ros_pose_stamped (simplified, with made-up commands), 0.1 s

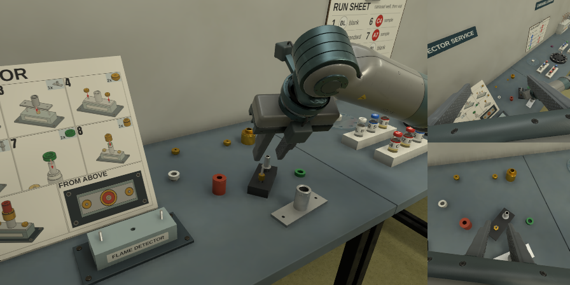R 618 -267 99, 51 -24 -82, -43 -90 0, 36. L 555 38 590, 60 -58 -55, -67 -74 5, 128. Camera 238 143 402, 72 -52 -46, -57 -82 3
right_pose: {position: {x: 0.6178, y: -0.2675, z: 0.0990}, orientation: {x: 0.931, y: -0.212, z: 0.290, w: 0.066}}
right_gripper: {position: 0.0364}
left_pose: {position: {x: 0.5552, y: 0.0385, z: 0.5896}, orientation: {x: 0.827, y: -0.303, z: 0.433, w: 0.191}}
left_gripper: {position: 0.1280}

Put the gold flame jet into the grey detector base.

right_pose: {position: {x: 0.6219, y: -0.2682, z: 0.0964}, orientation: {x: 0.931, y: -0.212, z: 0.290, w: 0.066}}
left_pose: {position: {x: 0.5553, y: 0.0385, z: 0.5896}, orientation: {x: 0.827, y: -0.303, z: 0.433, w: 0.191}}
